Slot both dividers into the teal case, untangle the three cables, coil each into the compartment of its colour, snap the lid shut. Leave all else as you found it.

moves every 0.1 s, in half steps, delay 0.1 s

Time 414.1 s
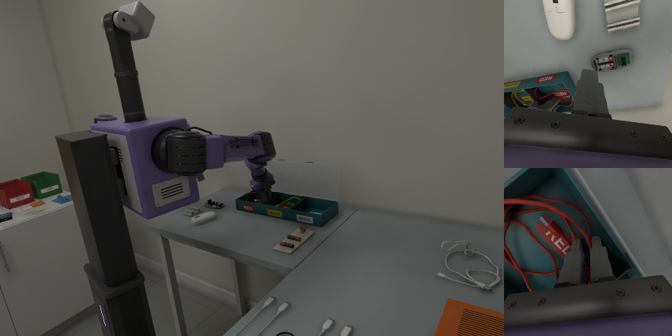C515 R503637615517593532588471538013e499555519 L434603609522598501461508592000e341535622

hold
hold
hold
hold
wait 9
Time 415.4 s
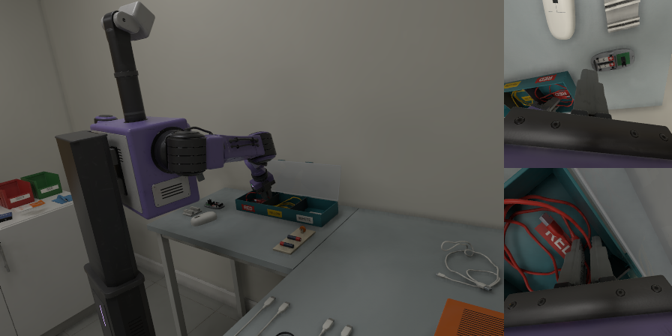C515 R503637615517593532588471538013e500555519 L434603609522598501461508592000e341535622

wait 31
R503502498
R501488494
R500472490499498498500
R495458486
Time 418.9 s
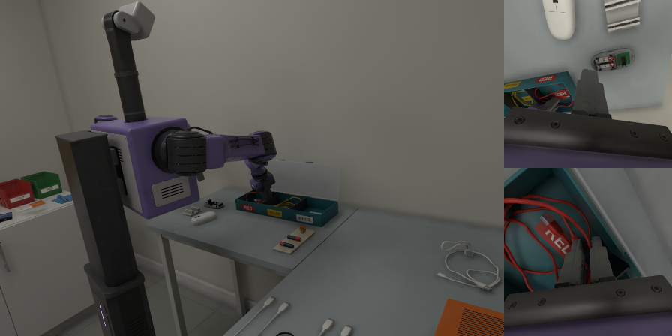C515 R504636615517593532588471538013e500555519 L434603610522598501461508592000e341535622

R491444484499496498500
R488430479498492497500
R485416476496488498500
R483404473495486496500
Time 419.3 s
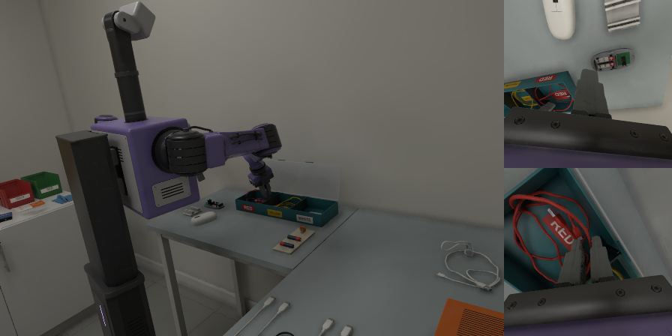C515 R502627612517593532586470541013e504549517 L434603610522598501461508592000e341535622

R482398469495486496500
R482404471495486496500
R484418475496488498500
R488446484
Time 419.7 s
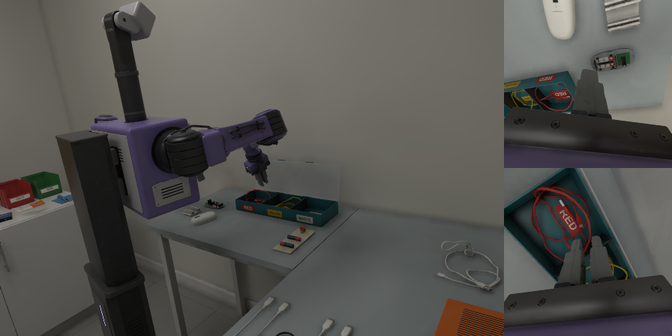C515 R500612608517593531582469548013e508539513 L434603610522598501461508592000e341535622

R493470490497496500500
hold
hold
hold
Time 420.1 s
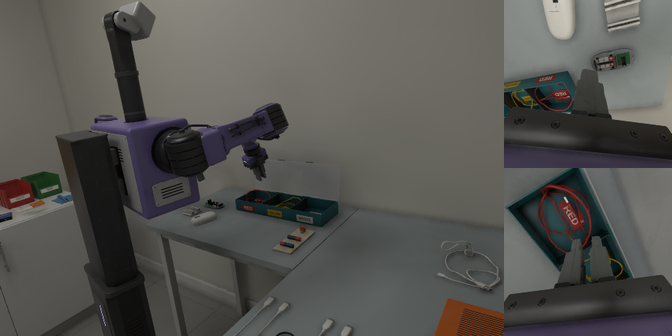C515 R499607606517594531581469550013e509534511 L434603610522598501461508592000e341535622

hold
R492512513499488496487
R486524528498474494500
R478536541496462491500
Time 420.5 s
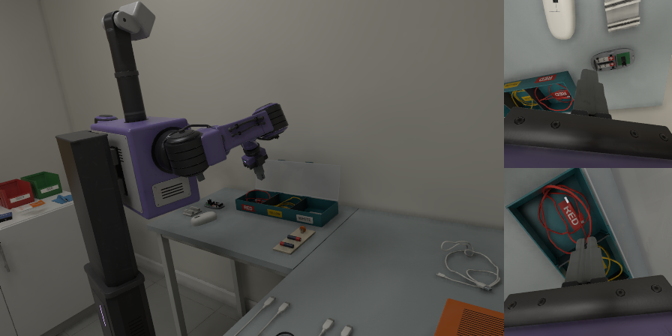C515 R498608607517594531579469552000e509534511 L434603609522598501461508592000e341535622

R474540549497456490500
R473540552496454488500
R472542550496454488500
R475544548496456488500
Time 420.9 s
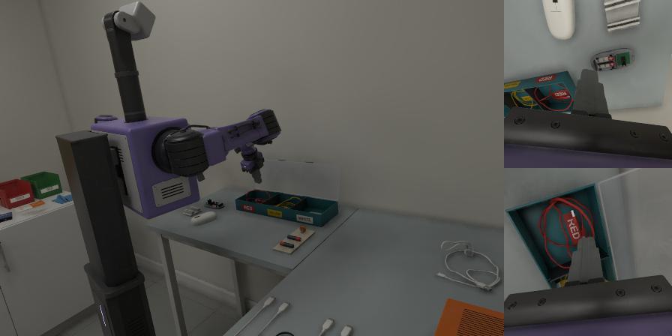C515 R494614614514594532564466570000e504539517 L434603610522598501461508592000e341535622

R476550542497458490500
R483558535499464491500
R489566525499472491500
R496568515500482493500
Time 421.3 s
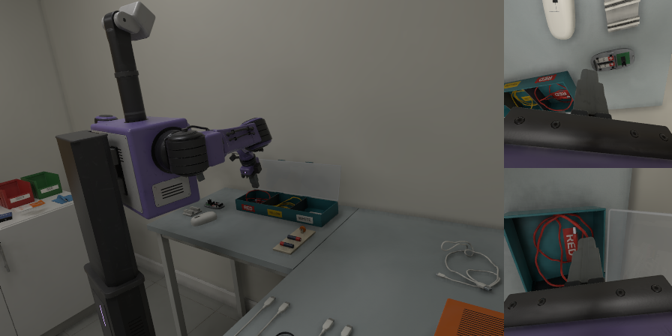C515 R491622621512594533545465582000e497545523 L434603610522598501461508592000e341535622

R499568508
R501564504
R500558503
R501542502
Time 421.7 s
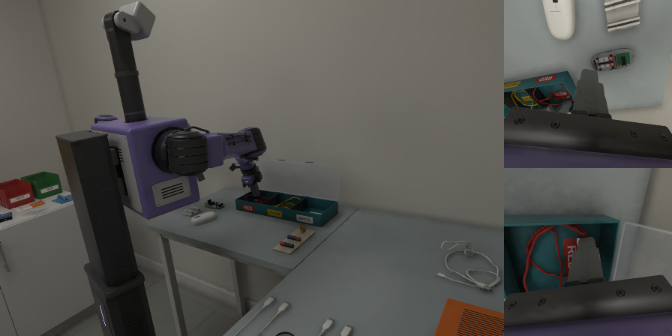C515 R491632622513593533539464585000e492552525 L434603610522598501461508592000e341535622

R502520499
R498492497
R498470494500502503500
R501446492500504503500
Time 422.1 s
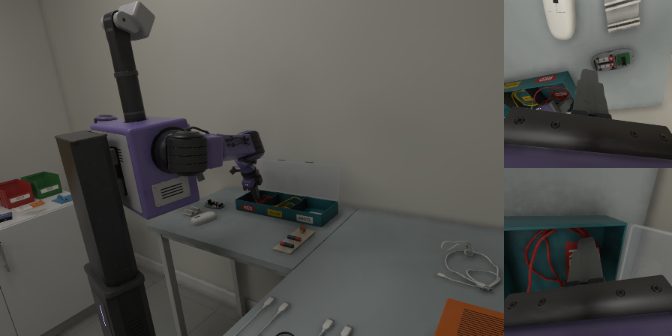C515 R491635622513593534539464585000e491555526 L434603609522598501461508592000e341535622

R502424486501508504500
R508412470501514504500
R512406452501522504500
R520406436499530506500
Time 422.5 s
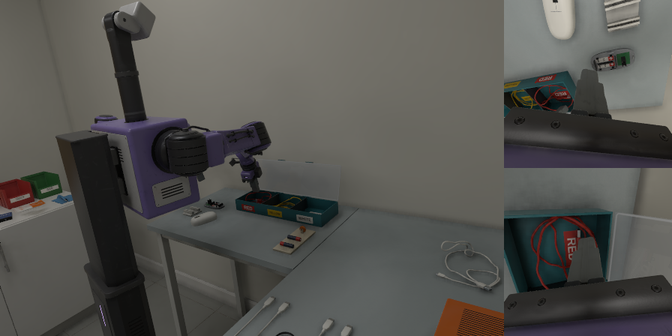C515 R491624620513593534544464582000e496548523 L434603610522598501461508592000e341535622

R523408426499532506500
R523418429499530506500
R517432438499526506500
R511456457
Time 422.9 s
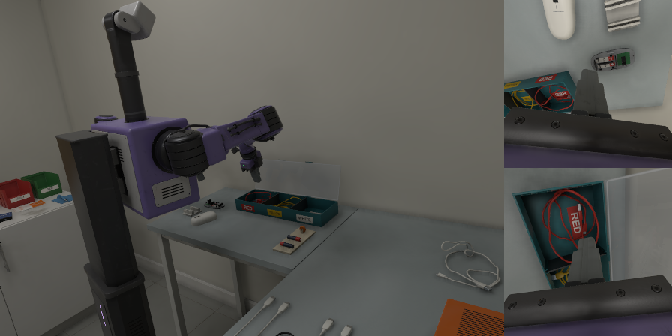C515 R495610609516594532557465574000e506536515 L434603610522598501461508592000e341535622

hold
hold
hold
R502498499
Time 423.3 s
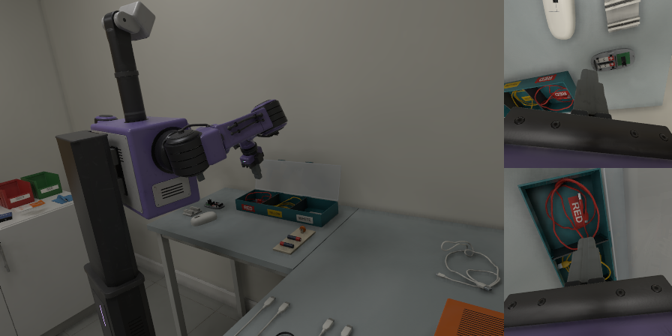C515 R495606606516594530562466571000e509531511 L434603610522598501461508592000e341535622

hold
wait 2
R511498477499502498528
R521498455499504498500
R532496432498504497500
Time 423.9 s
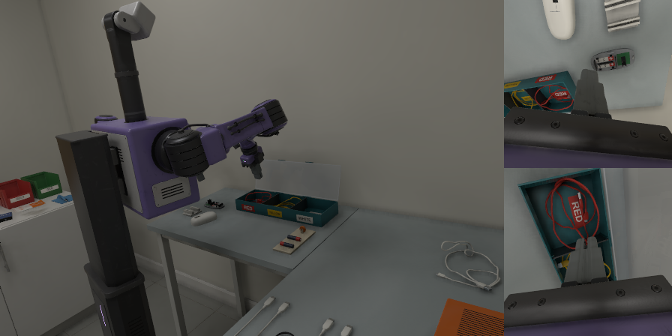C515 R496606605516594530562467571018e509531511 L434603610522598501461508592000e341535622

R535496423498504497500
R537496419498504497500
R537496419496506498500
R538498416496506498500
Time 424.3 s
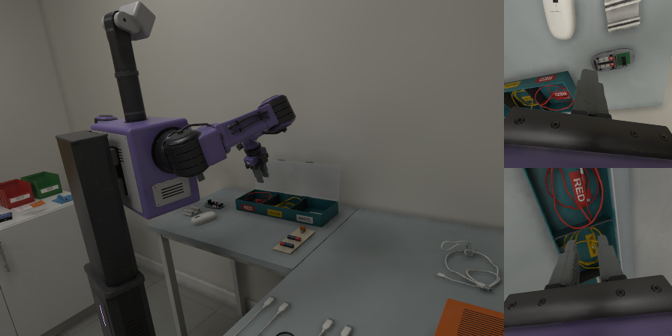C515 R501605594519594529563466570028e515528502 L434603609522598501461508592000e341535622

R539496415495506496500
R541498413
R541496413496506495500
R541496413
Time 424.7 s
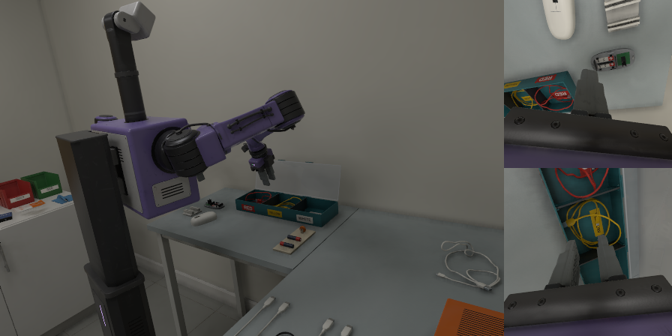C515 R507605581521594527564466569028e520525491 L434603610522598501461508592000e341535622

R541496413496506495500
R541496413495506496500e518494420
R543496412495506496500
R544498414
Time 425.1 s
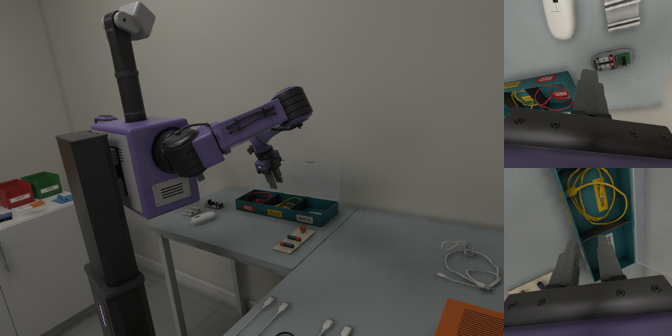C515 R513604568524594525565466567028e523522479 L434603610522598501461508592000e341535622

R547498414495504496500
R548498416495504496500
R549498418493506497500
R552498418493506497500
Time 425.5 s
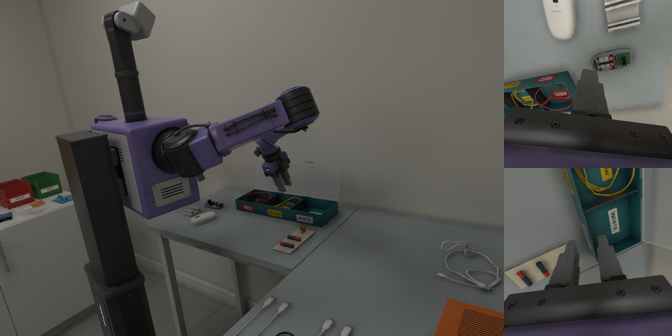C515 R520604554526594522566466567028e525522466 L434603609522598501461508592000e341535622

R554498418492506499500
R556498420490504497500
R556500420490504497500
R557500422490504497500
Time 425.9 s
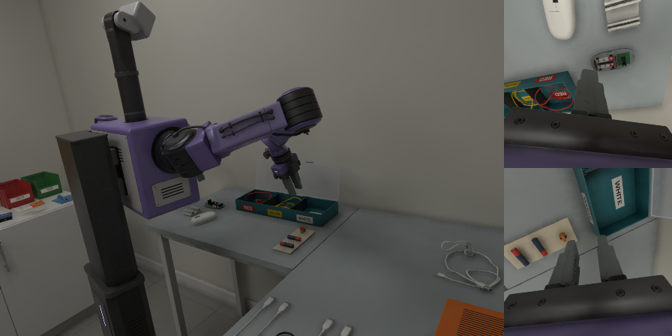C515 R528603542528594518568468566028e524522454 L434603610522598501461508592000e341535622

R558500423490506497500
R558500423490506497500
R561500424490506497500
R561500424490504497500
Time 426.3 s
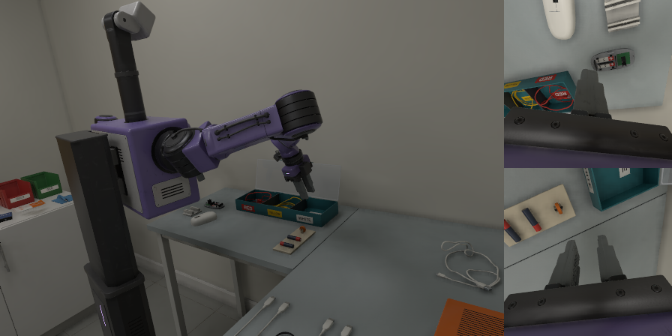C515 R537603530529595513569470566028e522523443 L434603610522598501461508592000e341535622

R561500424490504497500
R561500424490504497500
R561500424490506497500
R558500423489506498500
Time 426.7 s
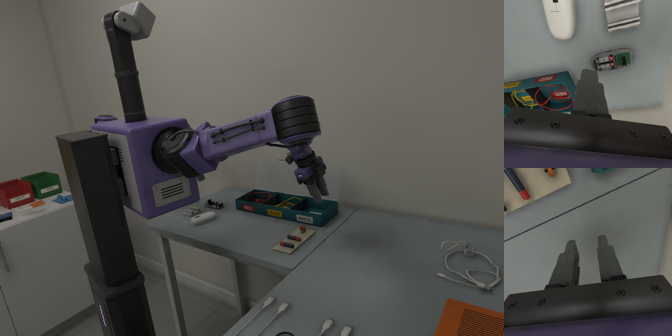C515 R547603518531595508570472565028e519525434 L434603609522598501461508592000e341535622

R559500425490506497500
R561500424490504497500e481528457
R561500424490504497500
R561502424490506497500
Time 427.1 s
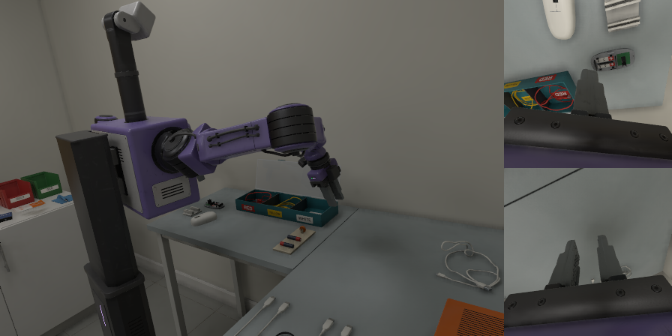C515 R556603506532595502572474565028e516528427 L434603610522598501461508592000e341535622

R561504424490506497500
R561506424490506497500
R560506427490504497500
R558508430490504500500
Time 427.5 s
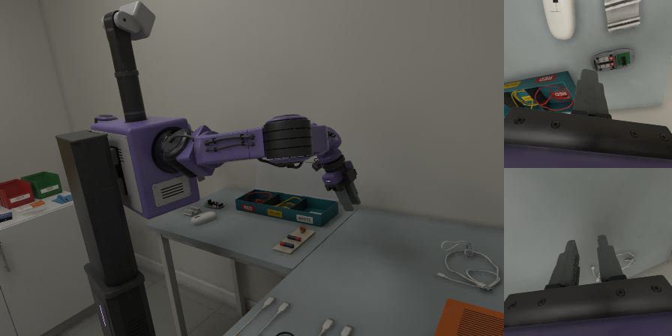C515 R565604494533594497573476564028e513532421 L434603609522598501461508592000e341535622

R558512433490506500500
R557512436493506500500
R556514437493506500500
R554514438493506500500
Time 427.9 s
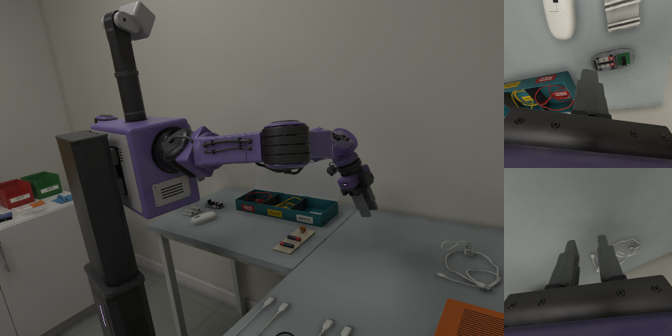C515 R574605483533594492575479563028e512534420 L434603609522598501461508592000e341535622

R554516438493506500500
R555518440493506500500
R555518440493506500500
R555520440493506500500
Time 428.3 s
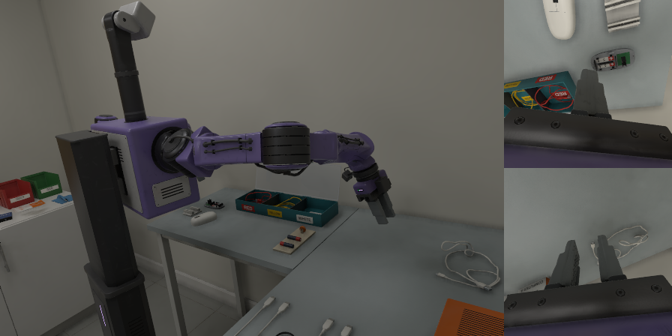C515 R583608474532594487577482562028e512535420 L434603609522598501461508592000e341535622

R554518441493506500500
R554520441493506500500
R554520441493506500500
R555520440493506500500
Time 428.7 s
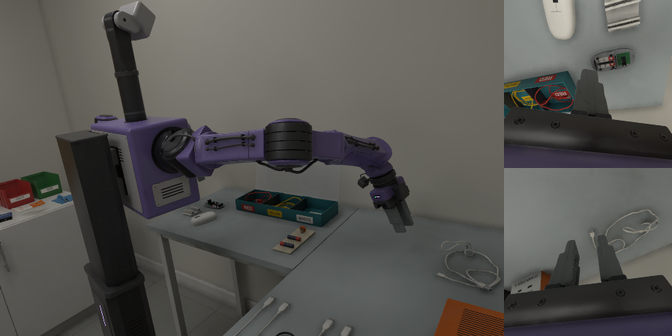C515 R591611464531593483579485560028e513534422 L434603609522598501461508592000e341535622

R555518443493506500500
R541512458
hold
R510502490
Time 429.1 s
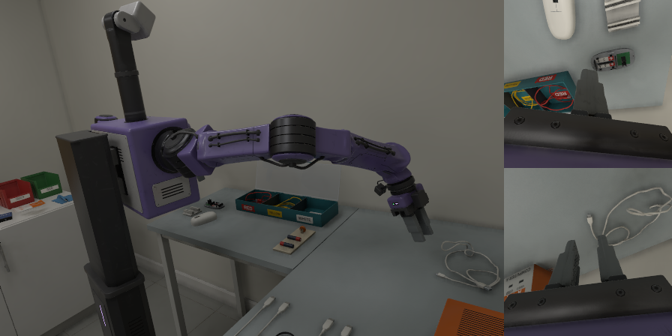C515 R599614456530593478581487558028e516533426 L434603609522598501461508592000e341535622

hold
hold
hold
R511524492499500506497
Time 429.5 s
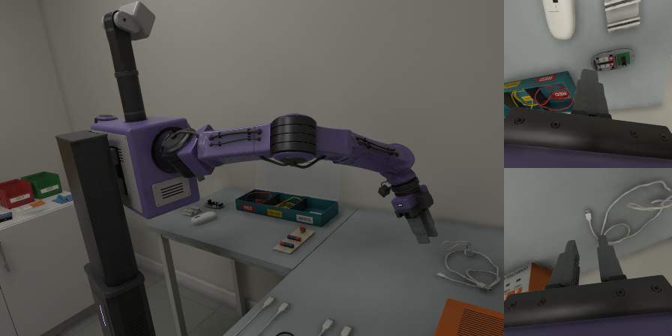C515 R601614454530593478581487557028e517533427 L434603609522598501461508592000e341535622

R525550484497502512497
R542578477494502519500
R550592476495502521500
R541594482496502515500
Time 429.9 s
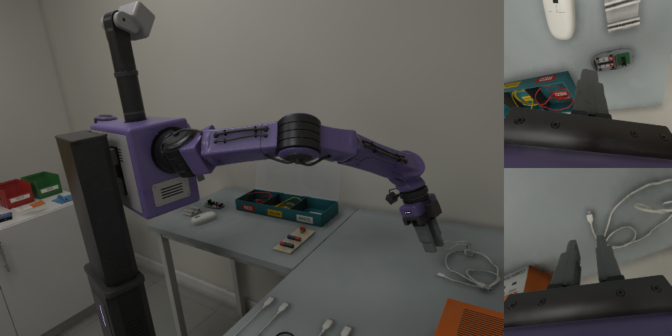C515 R605622452523594476582494557025e520534434 L434603609522598501461508592000e341535622

R526586488499500508500
R513576493
R505566494
R502548496500500500500
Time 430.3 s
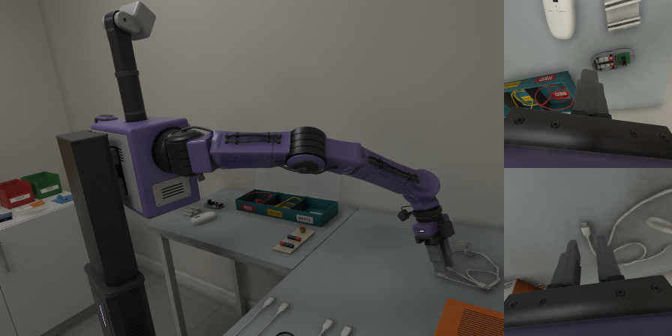C515 R609635450518595475583499556025e525544447 L434603610522598501461508592000e341535622

hold
hold
hold
hold
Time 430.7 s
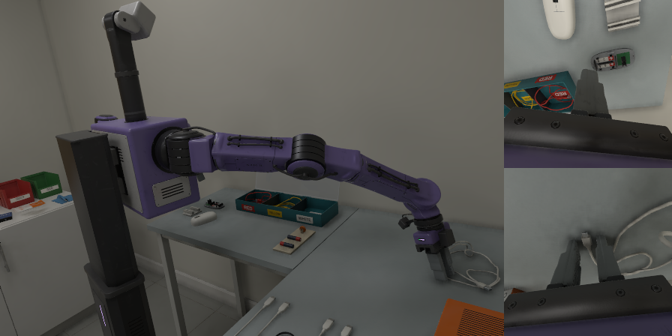C515 R609640449518595474583500556025e525549450 L434603610522598501461508592000e341535622

R500502500500500500475
hold
hold
hold
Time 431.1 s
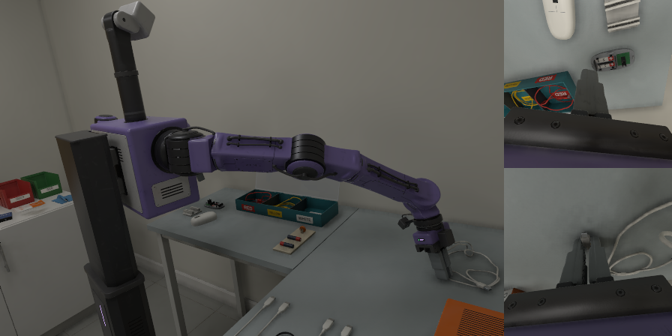C515 R609640449518595474583500556010e525549451 L434603609522598501461508592000e341535622

hold
hold
R493480510500500497500
R484460522501498494500
R471440536503498490500
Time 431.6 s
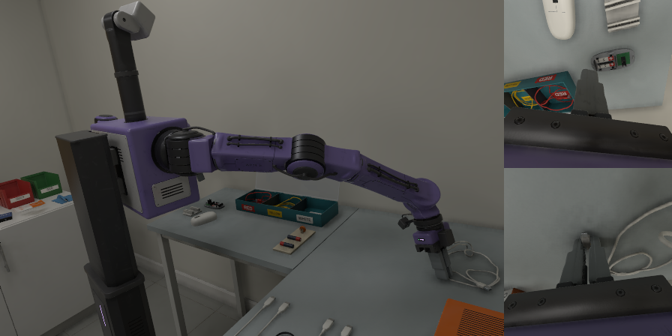C515 R609639450518595474583499556010e525549450 L434603609522598501461508592000e341535622

R460430547503498488500
R443426564505498486500
R428424582506498488500
R418424594507498490500e470458435
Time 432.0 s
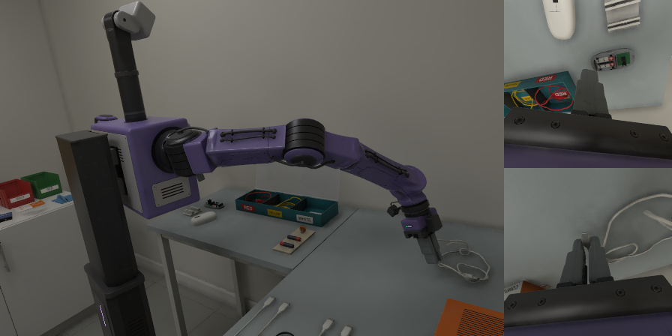C515 R604629456524594476582494557010e523537440 L434603609522598501461508592000e341535622

R414424599507498490500
R421432589506498491500
R437444573504498492500
R458462548
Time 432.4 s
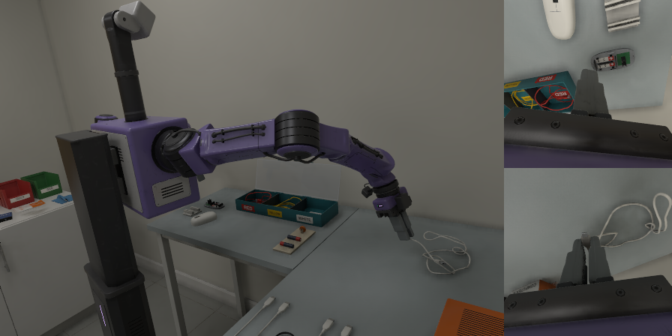C515 R592618470530593480580487558010e518531431 L434603609521598501461508592000e341534622

hold
hold
hold
hold
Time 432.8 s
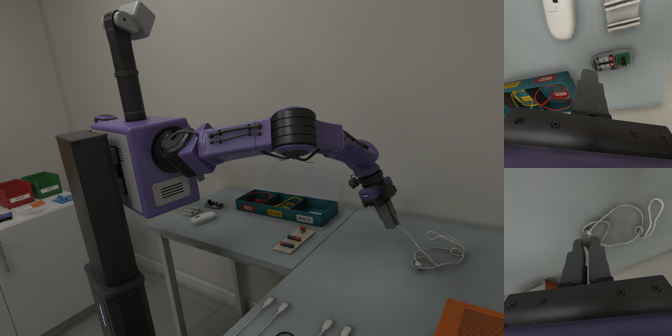C515 R586613476532593481580484558010e517530429 L434603610521598501461508592000e341534622

hold
hold
hold
hold
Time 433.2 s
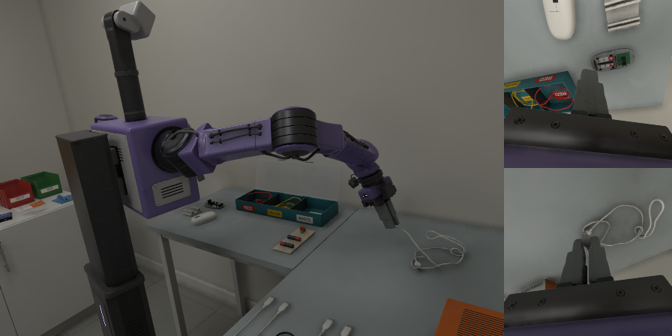C515 R586613476532593481580485558010e517530429 L434603609522598501461508592000e341534622

hold
R502476499
R505446496501498502500
R509406496501494502500
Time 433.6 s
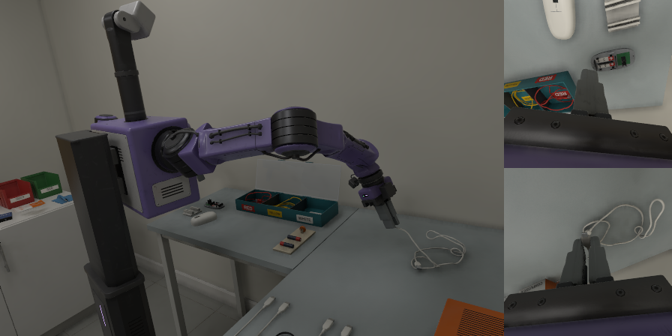C515 R586613476532593481580485558010e517530429 L434603609522598501461508592000e341535622

R510376493501492502500
R511356492500490503500
R513346491500488503500
R513342493501488504500
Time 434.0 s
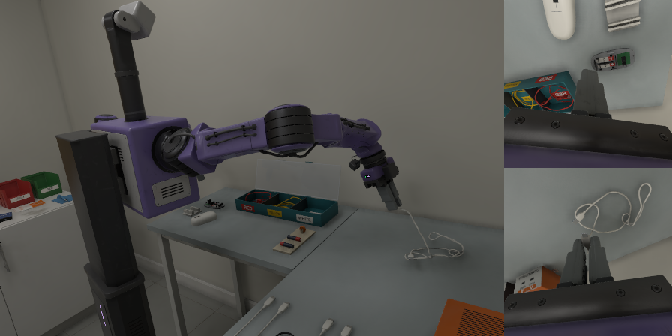C515 R588596475532593483578485561010e514527425 L434603609522598501461508592000e341534622

R508340497501488504500
R499340506501490504500
R491340514500490503500
R482342526500488503500
